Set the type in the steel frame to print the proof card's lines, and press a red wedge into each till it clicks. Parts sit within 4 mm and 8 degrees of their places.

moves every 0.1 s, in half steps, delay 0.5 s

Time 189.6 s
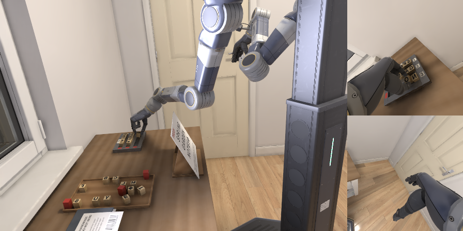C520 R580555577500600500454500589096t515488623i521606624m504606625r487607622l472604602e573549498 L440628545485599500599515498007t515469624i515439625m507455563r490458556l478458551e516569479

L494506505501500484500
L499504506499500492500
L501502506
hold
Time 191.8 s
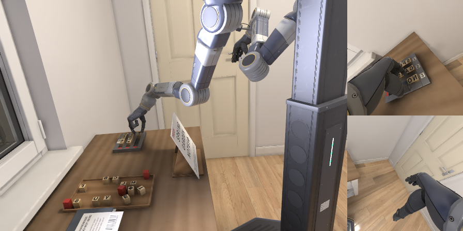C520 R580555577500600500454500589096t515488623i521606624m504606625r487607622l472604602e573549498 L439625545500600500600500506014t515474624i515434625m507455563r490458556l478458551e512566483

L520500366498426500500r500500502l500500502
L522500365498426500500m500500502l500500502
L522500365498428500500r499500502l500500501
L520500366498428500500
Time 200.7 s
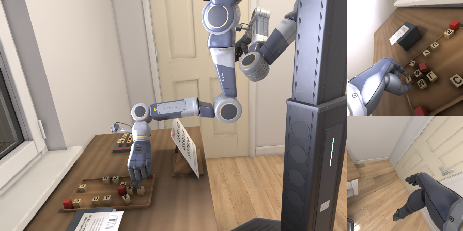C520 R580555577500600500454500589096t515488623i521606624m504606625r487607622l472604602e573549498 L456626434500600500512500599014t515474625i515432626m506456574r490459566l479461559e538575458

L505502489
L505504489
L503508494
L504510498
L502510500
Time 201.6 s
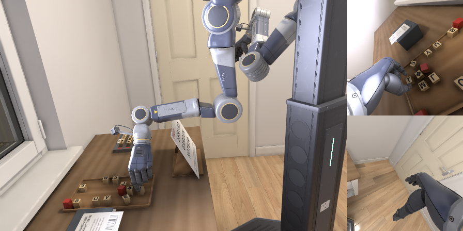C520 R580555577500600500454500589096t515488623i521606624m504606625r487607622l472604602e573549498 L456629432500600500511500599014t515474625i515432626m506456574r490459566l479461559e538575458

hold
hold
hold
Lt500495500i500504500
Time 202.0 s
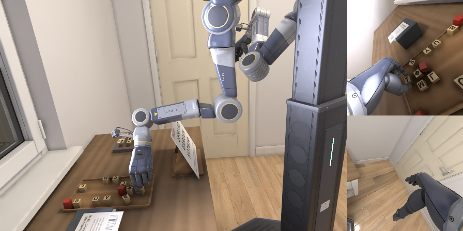C520 R580555577500600500454500589096t515488623i521606624m504606625r487607622l472604602e573549498 L456631432500600500510500599014t515474625i515432626m506456574r490459566l479461559e538575458

Lt500493500i500505500
Li500506500
Lt500498499i500502499
L504500500t501493498i501507498m500500499r500500499
Lt501487496i502512496m500500497r500500497l501500498
L502496500t502484494i503515495
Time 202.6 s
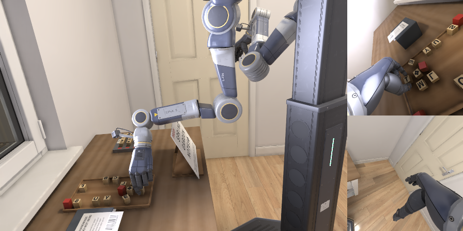C520 R580555577500600500454500589096t515488623i521606624m504606625r487607622l472604602e573549498 L456631432500600500511500599009t515470625i515435626m506456574r490459566l479461559e538575458

L502478498500502500500m500500497r500500497l501500497
L500456502500506502500t501485495i502515495m500500497r500500497
L499438528500520502500m500500497l501500497
L494432563500534504500m500500497r500500497
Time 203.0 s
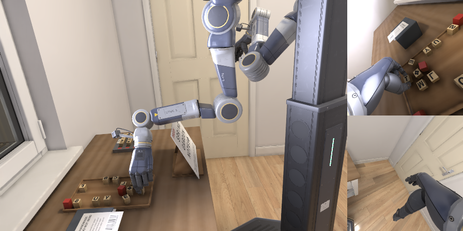C520 R580555577500600500454500589096t515488623i521606624m504606625r487607622l472604602e573549498 L457631432500600500510500599006t515468624i515437625m506456574r490459565l479461559e538575458

L489450595500542504500m500500497l500500498
L485478616498546504500m500500497r500499497l500500498
L482494626498548504500
L482500628499548506500t502485495m500500497r499499498l500499499
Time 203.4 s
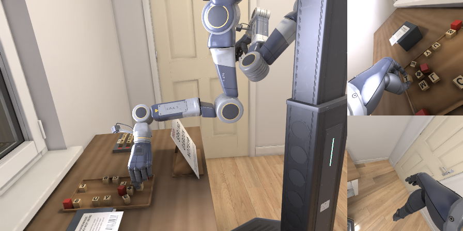C520 R580555576500600500454500589096t515488623i521606624m504606625r487607622l472604602e573549498 L456623435499600500518500598005t515467624i515438625m506456569r490459561l479461555e540575457

L484500628499548506500
L484498626499548506500
L484498626498548504500m500499499r500499499l500499499
L484498626496548504500
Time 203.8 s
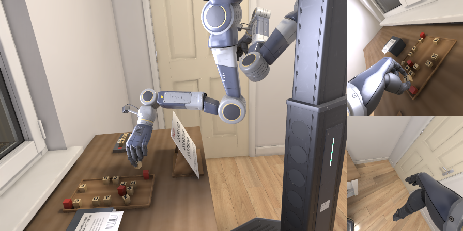C520 R580555577500600500454500589096t515488623i521606624m504606625r487607622l472604602e573549498 L452617459496600499549503587005t515467624i515438625m506456566r490459558l479461553e542574455

L484498626497548506500
L484498626497548506500
L484498626497546506500r500499499l500499499
L484498626496546504500
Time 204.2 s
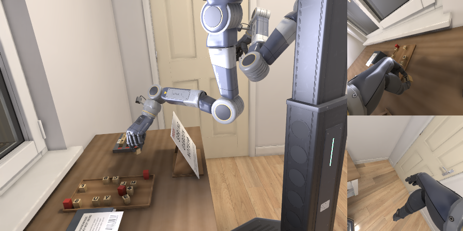C520 R580555577500600500454500589096t515488623i521606624m504606625r487607622l472604602e573549498 L448617483492600499574506567005t515467624i515438625m506456564r490458557l479460552e538575456

L483504620494546505500
L484514610494544505500
L491526575496532504500
L496534539500520504500
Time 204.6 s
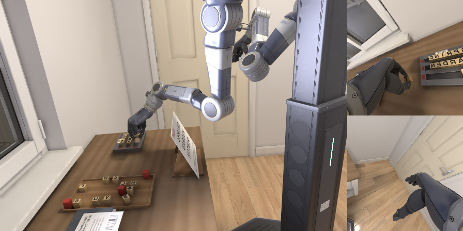C520 R580555577500600500454500589096t515488623i521606624m504606625r487607622l472604602e573549498 L444617511488599499593511536006t515467624i515438625m507455563r490458556l478459551e531574462

L499524512
L502508500502502500500
hold
hold
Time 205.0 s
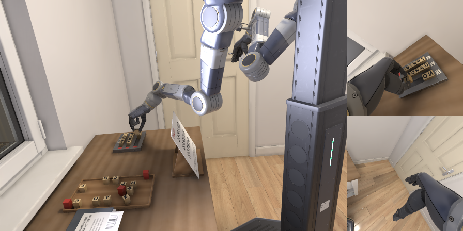C520 R580555577500600500454500589096t515488623i521606624m504606625r487607622l472604602e573549498 L440619537485599499599515503006t515467624i515438625m506455563r490457556l478458551e522572473

hold
hold
L500498498
hold
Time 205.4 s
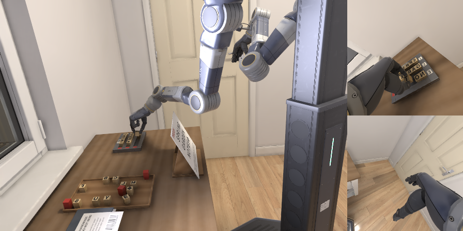C520 R580555576500600500454500589096t515488623i521606624m504606625r487607622l472604602e573549498 L440624540484599500599516497006t515467624i515438625m506455563r490457556l478458551e520571474

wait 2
L502500500
L502504502500498500500
L502506502500496502500
L504508502500496502500
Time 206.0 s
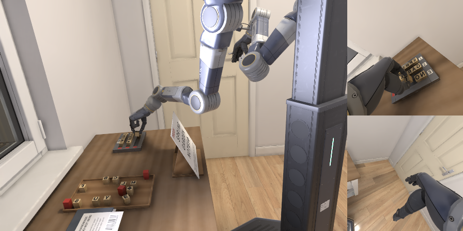C520 R580555577500600500454500589096t515488623i521606624m504606625r487607622l472604602e573549498 L440624539484599500599516498006t515467624i515438625m507455563r490457556l478458551e520571474

L504510502
L502508502
L502508500
L502506500
L504502500
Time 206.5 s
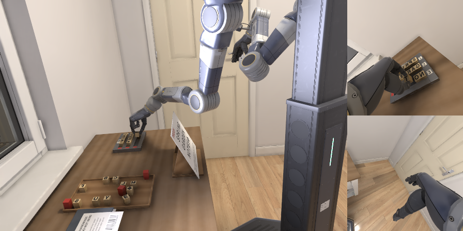C520 R580555577500600500454500589096t515488623i521606624m504606625r487607622l472604602e573549498 L440625540484599500599516499006t515467624i515438625m506455563r490457556l478458551e520571475

L506500499500500498500
L502502500501500490500
L496504500500500482500
L494506501500500480500
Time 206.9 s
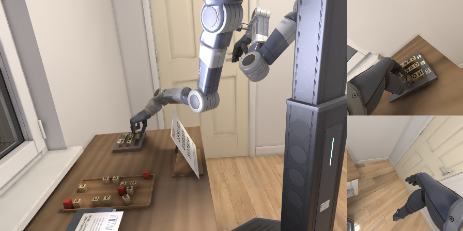C520 R580555577500600500454500589096t515488623i521606624m504606625r487607622l472604602e573549498 L440628540484599500599516500006t515467624i515438625m506455563r490457556l478458551e520571475

L494506501498500482500t503486496
L496506502499500488500
L501502506
L503500506
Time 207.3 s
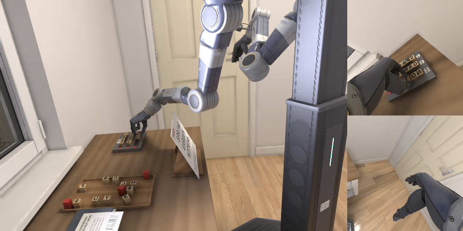C520 R580555577500600500454500589096t515488623i521606624m504606625r487607622l472604602e573549498 L440628540489599500599511500006t515467624i515437625m506455563r490457556l478458551e519570476

hold
hold
hold
Lt501492498i501507498
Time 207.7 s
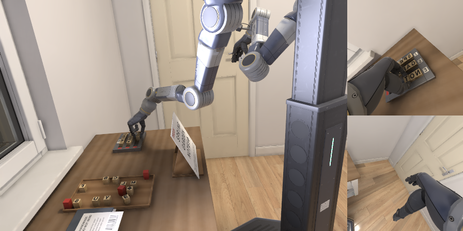C520 R580555577500600500454500589096t515488623i521606624m504606625r487607622l472604602e573549498 L439630541500600499600500500006t515468624i515438625m506455563r490457556l478458551e516568480

Lt501500500i500500501
Lt500502500i500499500
Lt500503500i500498500
Lt500502500i500498500
Li500498500
hold
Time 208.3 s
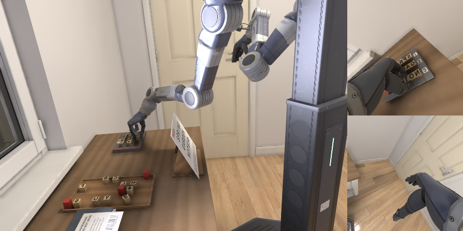C520 R580555576500600500454500589096t515488623i521606624m504606625r487607622l472604602e573549498 L439630542500600500600500500006t515468624i515437625m506455563r490457556l478458551e515568480

hold
L502488498500498500500i500498500
L502468496500494500500e494498497
L502454476500480500500t500502500i500500499m500501503r500501502l500501501
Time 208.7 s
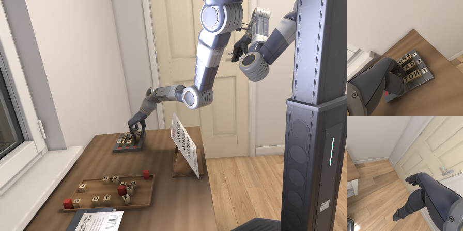C520 R580555577500600500454500589096t515488623i521606624m504606625r487607622l472604602e573549498 L439630542500600500600500500010t515471624i515436625m506455563r490457556l478458551e515568480

L502450440500462500500i500501500m500501507r500504504l501502505
L506460409500448500500i499500500m500502507r500501505l500501504
L508480387500442500500m500502504r500501503l501502504
L507494377500440500500m500501503r500499504l501501504
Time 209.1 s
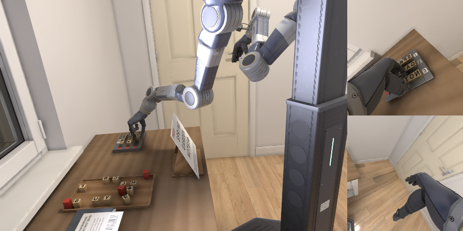C520 R580555577500600500454500589096t515488623i521606624m504606625r487607622l472604602e573549498 L439627542500600500600500502011t515471624i515434625m506455563r490457556l478458551e515568480

L506500375500438500500r500499504l501500504
L506500375498436500500m500500502r500499503
L506500373498436500500m500499502r500500502
L506498373498438500500l500500501
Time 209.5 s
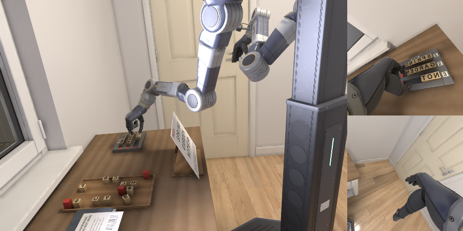C520 R580555577500600500454500589096t515488623i521606624m504606625r487607622l472604602e573549498 L440619524500600500593500536012t515473624i515434625m507457570r490459561l478460555e519570475

L506500375498438500500r500501501
L507498377500438500500m499499501
L506498375500438500500r500501501
L506498375500438500500
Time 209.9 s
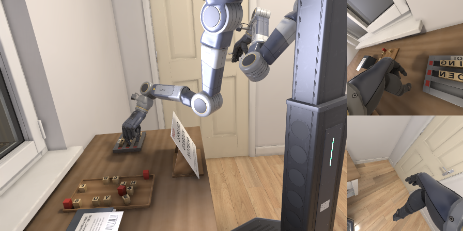C520 R580555577500600500454500589096t515488623i521606624m504606625r487607622l472604602e573549498 L441619501500600500571500570012t515473624i515433625m507458572r490458564l479461559e522572471

L507498377498440500500
L507498379498440498500
L507498379500438498500
L507500381500440500500
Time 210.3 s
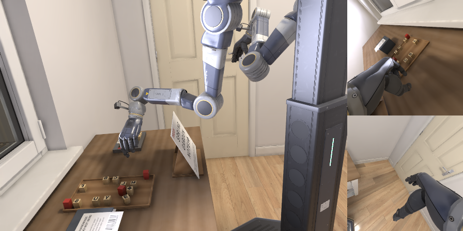C520 R580555577500600500454500589096t515488623i521606624m504606625r487607622l472604602e573549498 L442619473500600500532500595012t515473624i515433625m506457573r490459566l479461560e523573468

L508506387498444500500
L506512409498454500500
L505522443498470502500
L503520472498484502500
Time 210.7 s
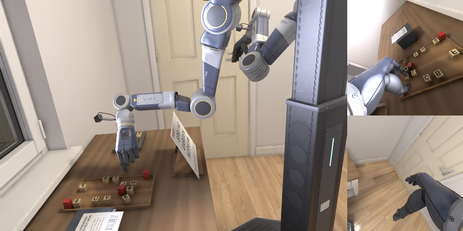C520 R580555577500600500454500589096t515488623i521606624m504606625r487607622l472604602e573549498 L443619447500600500486500599012t515473624i515433625m506457574r490460566l479461560e519572468

L503510490
hold
L502498500500500500500
hold
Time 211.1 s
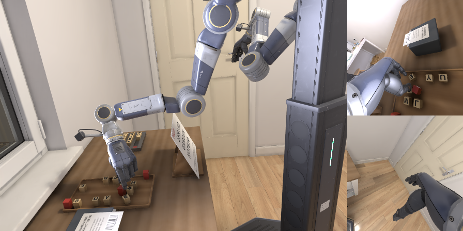C520 R580555576500600500454500589096t515488623i521606624m504606625r487607622l472604602e573549498 L444622425500600500449500586012t515473624i515433625m506457574r490460566l479461560e507568467

hold
L504500500
L508502497
L512504497
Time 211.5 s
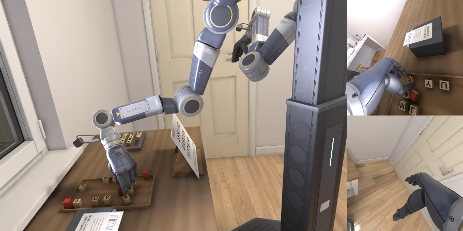C520 R580555577500600500454500589096t515488623i521606624m504606625r487607622l472604602e573549498 L444624423500600500446500584012t515473624i515433625m506457574r490460566l479461560e505567466

L512504497
L506506497
L504508498
L502510500
L502510500
